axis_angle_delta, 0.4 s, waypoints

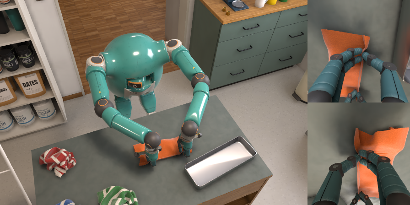R 628 -89 886, -15 1 -99, -99 -1 15, 0, tips 0 -4 145, 12 8 147, -12 9 146. L 624 84 886, -15 0 -99, 99 1 -15, 0, tips 0 16 144, 12 0 145, -12 1 145. Base. Camera 1274 -280 2101, -62 20 -76, 32 95 -1

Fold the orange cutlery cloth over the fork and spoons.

right position: 0.0 0.0 0.0; gripper: 2.4; thumb: 0.0 -1.7 0.0; index: 0.0 1.2 0.0; middle: 0.0 1.1 0.1
left position: 0.0 0.0 0.0; gripper: 2.3; thumb: 0.0 0.4 0.2; index: 0.0 -2.0 0.2; middle: 0.0 -2.1 0.2
base: 0.0 0.0 0.0
